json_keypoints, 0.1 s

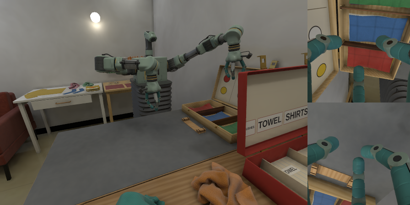R 526 -148 180, 8 3 -100, -99 10 -7, 26, tips 0 -39 147, 11 6 147, -11 6 147. L 600 356 327, 5 16 -99, 57 -81 -10, 54, tips 0 35 147, 30 -17 147, -30 -17 147. Base. Camera 1248 -411 484, -88 32 -34, 35 94 -3
{"right": {"points": [516.9, -151.9, 299.8, 549.1, -150.5, 182.0, 503.1, -145.9, 178.5], "thumb": [0.0, -39.2, 146.7], "index": [10.5, 5.9, 146.8], "middle": [-10.7, 5.9, 146.9]}, "left": {"points": [594.5, 337.1, 445.0, 621.7, 326.2, 322.9, 579.2, 386.4, 330.5], "thumb": [0.0, 35.4, 146.7], "index": [30.2, -17.3, 146.7], "middle": [-30.2, -17.3, 146.7]}, "base": [0.0, 0.0, 0.000]}

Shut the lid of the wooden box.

{"right": {"points": [496.0, -178.7, 303.8, 524.6, -177.5, 185.0, 479.1, -174.0, 182.9], "thumb": [0.0, -39.3, 146.7], "index": [10.3, 5.4, 147.2], "middle": [-10.0, 5.7, 147.2]}, "left": {"points": [578.1, 375.0, 467.4, 599.7, 365.1, 344.1, 566.4, 430.3, 355.2], "thumb": [0.0, 35.3, 146.7], "index": [30.4, -17.3, 146.6], "middle": [-30.1, -17.9, 146.7]}, "base": [0.0, -0.2, 0.000]}
